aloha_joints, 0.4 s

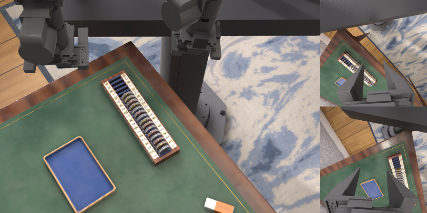R joints -4 6 113 62 91 -7, 301 -323 154, -2 -1 -100, -7 100 -1, 75. L joints 53 28 88 56 89 50, 265 -37 133, 6 -11 -99, 6 99 -11, 54. Camera 848 -146 858, -49 4 -87, 3 100 3
[0.933, 0.488, 1.542, 0.984, 1.557, 0.876, 0.72, -0.065, 0.100, 1.971, 1.087, 1.581, -0.130, 1.00]

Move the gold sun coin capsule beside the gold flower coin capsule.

[0.890, 0.504, 1.538, 0.779, 1.514, 0.563, 0.42, -0.097, 0.100, 1.971, 1.087, 1.581, -0.130, 1.00]
